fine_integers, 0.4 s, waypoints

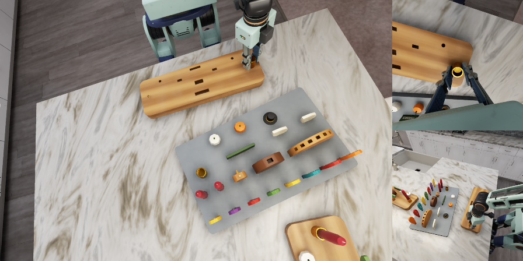R 378 226 64, 0 0 -100, -56 83 0, 29. Camera 811 76 700, -33 -11 -94, 16 97 -17
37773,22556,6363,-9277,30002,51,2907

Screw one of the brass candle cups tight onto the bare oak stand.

37856,22501,6357,-7611,30424,-38,2308
